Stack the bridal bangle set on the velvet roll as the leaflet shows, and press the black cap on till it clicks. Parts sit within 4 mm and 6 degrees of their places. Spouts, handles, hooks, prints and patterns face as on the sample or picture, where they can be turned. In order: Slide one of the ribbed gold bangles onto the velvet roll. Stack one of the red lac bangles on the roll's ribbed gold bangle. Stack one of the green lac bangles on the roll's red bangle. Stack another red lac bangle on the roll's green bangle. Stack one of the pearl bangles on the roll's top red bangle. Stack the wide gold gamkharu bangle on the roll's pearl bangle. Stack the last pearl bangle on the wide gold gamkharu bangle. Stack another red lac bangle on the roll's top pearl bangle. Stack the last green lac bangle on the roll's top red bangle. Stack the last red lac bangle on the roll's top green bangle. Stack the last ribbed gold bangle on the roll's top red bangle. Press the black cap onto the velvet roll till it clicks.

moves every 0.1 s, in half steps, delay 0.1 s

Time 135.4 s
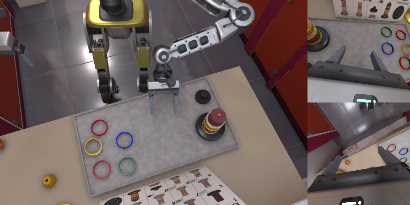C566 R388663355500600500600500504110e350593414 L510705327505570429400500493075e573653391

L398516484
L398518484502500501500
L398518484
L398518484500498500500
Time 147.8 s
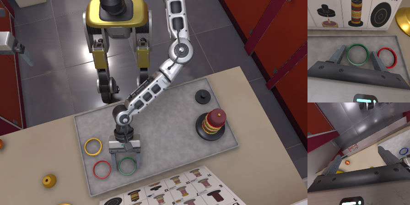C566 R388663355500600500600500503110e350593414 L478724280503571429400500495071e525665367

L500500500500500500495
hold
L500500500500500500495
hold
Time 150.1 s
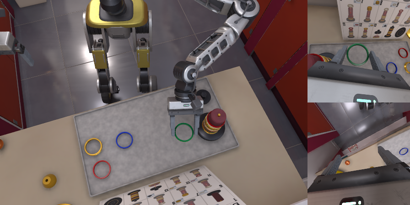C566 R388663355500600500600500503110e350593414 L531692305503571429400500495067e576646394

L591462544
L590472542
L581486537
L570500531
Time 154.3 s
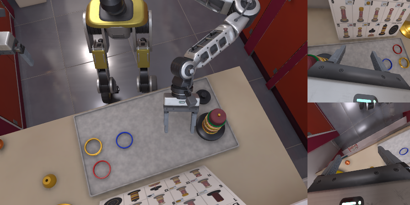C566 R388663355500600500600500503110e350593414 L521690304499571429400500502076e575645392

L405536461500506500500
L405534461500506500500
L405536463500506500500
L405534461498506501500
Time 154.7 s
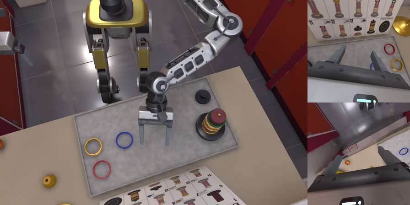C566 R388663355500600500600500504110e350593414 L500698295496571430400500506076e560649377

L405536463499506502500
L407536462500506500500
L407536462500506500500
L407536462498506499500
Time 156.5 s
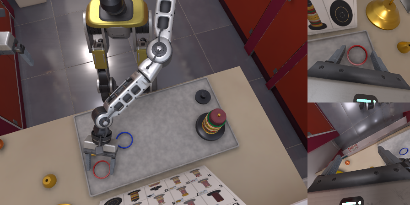C566 R388663355500600500600500503110e350593414 L454721277489571430401500516076e507663366

hold
hold
L501506498
L501514498
L500518500
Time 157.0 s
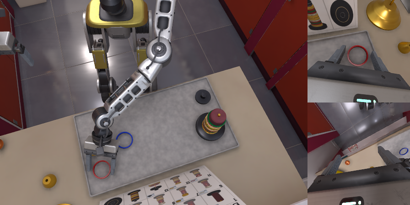C566 R388663355500600500600500503110e350593414 L454722276489571430401500515076e507663366

L500514500
L500508500
hold
hold
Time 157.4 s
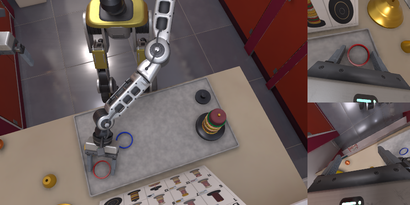C566 R388663355500600500600500503110e350593414 L454724276489571430401500516076e506665367

L500500500500500500495
hold
L500500500500500500495
hold
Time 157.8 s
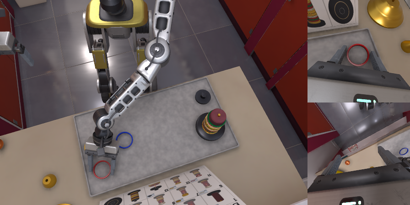C566 R388663355500600500600500503110e350593414 L454724276489571430401500516068e506665367

L500500500500500500495
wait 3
L500490500
L504478501
L517464507
L532458512
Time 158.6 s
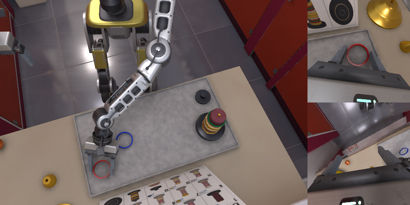C566 R388663355500600500600500503110e350593414 L454722276489571430401500516068e507664366

L556460521500496500500e583474494
L577466529e600474501
L590468535502496501500
L595466537502494501500
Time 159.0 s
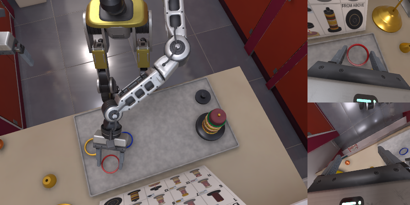C566 R388663355500600500600500503110e350593414 L466714281491570430401501514068e525659365

L597466538500494500500
L595466537500494500500
L595466537502494501500
L595466537502494501500
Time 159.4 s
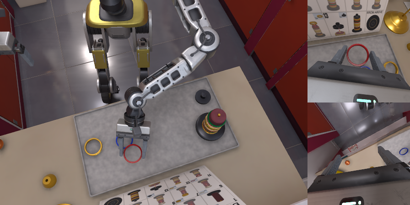C566 R388663355500600500600500503110e350593414 L486706289493570429400500510068e547654370

L597466538500494500500
L597466540500494500500
L595466537500494500500
L595466537500494500500
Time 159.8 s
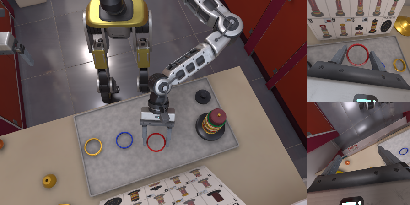C566 R388663355500600500600500503110e350593414 L507698297496571429400500505068e565649381

L595466537500494500500
L595466537
L595466537500496500500
L595468537502494499500
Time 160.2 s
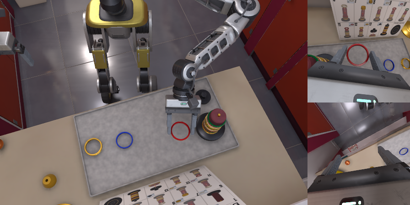C566 R388663355500600500600500503110e350593414 L528691305499570429400500502068e578645397

L593474537502494499500
L592482536500494500500
L584492534500494500500
L569500527500496500500
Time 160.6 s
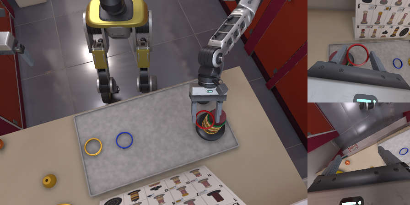C566 R388663355500600500600500503110e350593414 L549685313502571429400500497068e586642413

L549504519
L530506511500498500500
L513508506
L504512501
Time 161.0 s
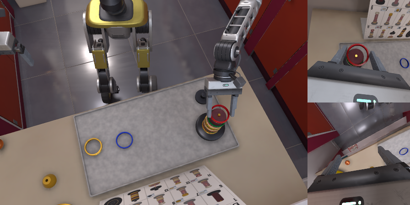C566 R388663355500600500600500503110e350593414 L560685318503571429400500495068e588642422

L500510500
L498506499
L500504500
hold
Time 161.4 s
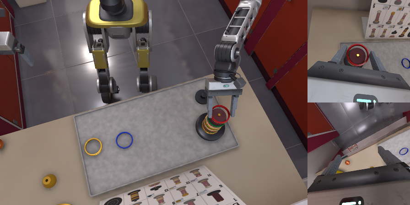C566 R388663355500600500600500503110e350593414 L560687318504571429400500495068e588642422

hold
L500500500
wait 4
L498500501
hold
hold
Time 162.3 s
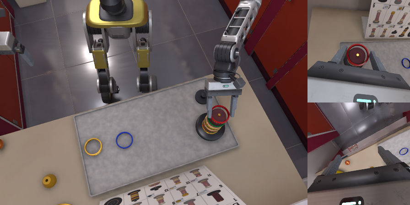C566 R388663355500600500600500503110e350593414 L560688318503571429400500495068e588642422

hold
L500508500
L500518500
L500530500
L500536500
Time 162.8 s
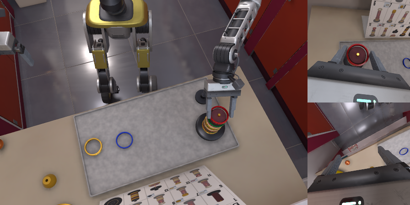C566 R388663355500600500600500503110e350593414 L560690318504571429400500495068e588642422

L500530500
L500518500
L500508500
L500504500
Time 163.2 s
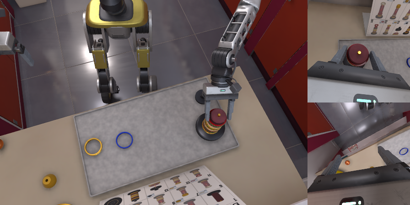C566 R388663355500600500600500503110e350593414 L560696318503571429400500495068e588644421

hold
hold
L500502500500500500510
L500502500500500500508
hold
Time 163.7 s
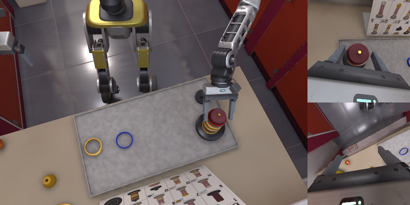C566 R388663355500600500600500503110e350593414 L560696318504571429400500495078e588644421

L500498500
L500492500
L499482502
L497468503
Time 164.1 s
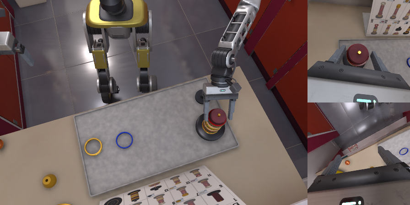C566 R388663355500600500600500503110e350593414 L560695318504571429400500495076e588644421

L491452503500502500500
L475452501500504500500
L454468494500510500500
L431484487500514500500e494494465
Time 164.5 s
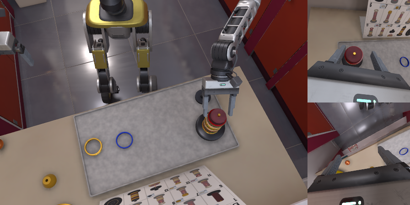C566 R388663355500600500600500503110e350593414 L556686319502571429400500497076e588642422

L411494484500518500500e488494450
L397504481500522500500e482498440
L393512480500522500500
L392518478500522500500
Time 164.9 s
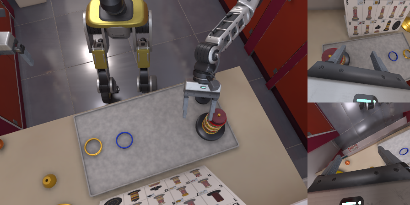C566 R388663355500600500600500503110e350593414 L536686315492571430401500512076e586641412

L394526478500522500500
L395530481500522500500
L395532481500522500500
L395534481499522502500
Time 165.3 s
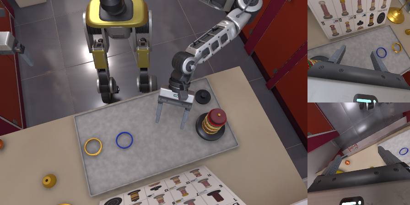C566 R388663355500600500600500503110e350593414 L513691311481571432404501528076e579644398

L395534481499522502500
L397534481500520500500
L397534481500522500500
L397534481500522500500
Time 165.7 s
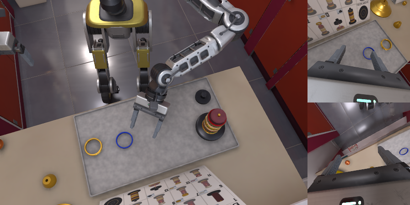C566 R388663355500600500600500503110e350593414 L490699307470571436410500543076e567649384

L397534481500522500500
L397534481500522500500
L397534481500520500500
L397532481500520500500
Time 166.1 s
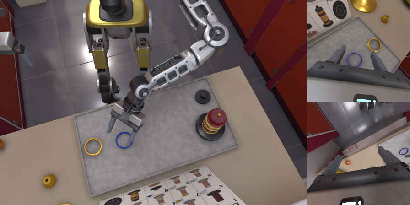C566 R388663355500600500600500503110e350593414 L467706303460571442418500557076e552653373

L399532482500520500500
L413536484499518502500
L431540487499514502500
L457536491498510499500
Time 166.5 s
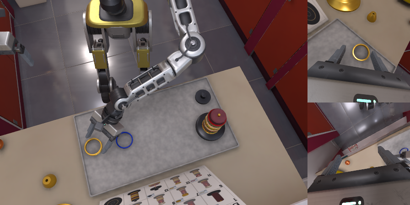C566 R388663355500600500600500503110e350593414 L447714299452571449427500568076e534657366

L478530496498506499500
L492520498
L498508499
hold
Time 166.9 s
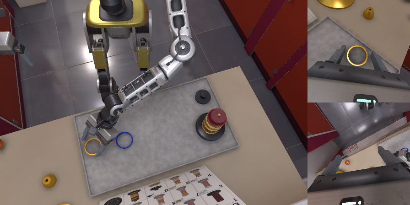C566 R388663355500600500600500504110e350593414 L442720298450571450429500571076e527661366

hold
hold
L500508500
L499518502
L499522502
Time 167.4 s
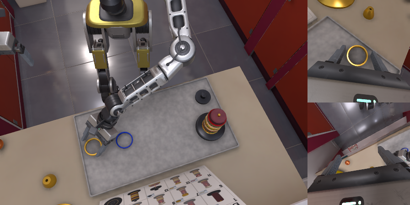C566 R388663355500600500600500503110e350593414 L442721298450571450429500571076e526661366

L499518502
L500510500
hold
hold
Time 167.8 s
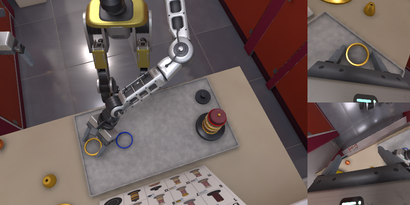C566 R388663355500600500600500503110e350593414 L442724299450571450429500571076e526663366

L500502500500500500495
hold
L500500500500500500495
hold
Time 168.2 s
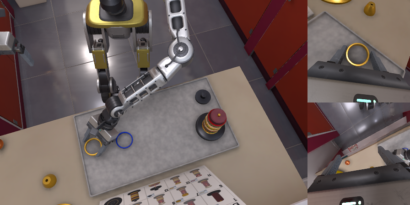C566 R388663355500600500600500503110e350593414 L442724299450571450429500571068e525663366

L500500500500500500495
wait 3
L500490500
L504478501
L514466502500498500500e520474496
L528460504500494500500
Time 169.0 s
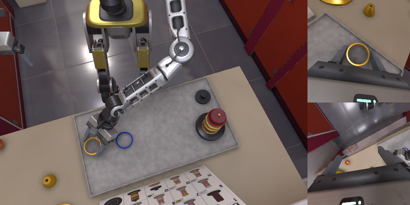C566 R388663355500600500600500503110e350593414 L442722299450571450429500571068e526662366

L550464509500490500500
L569470513502486501500
L588470514502482501500
L595468516500480500500
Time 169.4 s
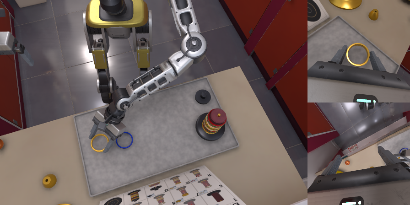C566 R388663355500600500600500503110e350593414 L453715300454571447424500566068e537657367

L597468517500480500500
L599468517500480500500
L600468515500480500500
L600468515500480500500
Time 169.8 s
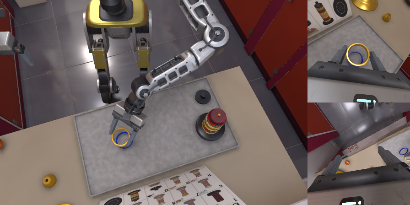C566 R388663355500600500600500503110e350593414 L474707304462571440415500553068e555654375

L597468517500480500500
L599468517501480498500
L599468517501480498500
L599468517502478501500
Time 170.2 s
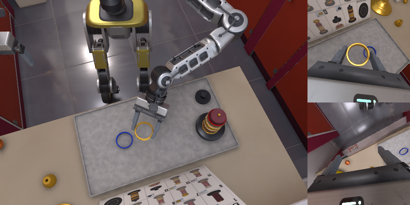C566 R388663355500600500600500503110e350593414 L496700307472570435408500540068e569649385

L597468517502478501500
L600468515500480500500
L600468515500480500500
L599468517500480500500
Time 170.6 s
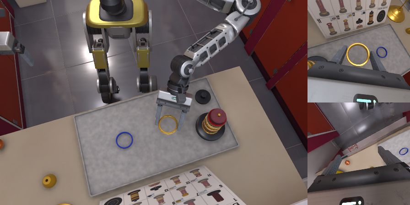C566 R388663355500600500600500503110e350593414 L517693311482571432403500525068e579645398

L599468517500480500500
L599470517500480500500
L597478517501480498500
L592488515501480498500
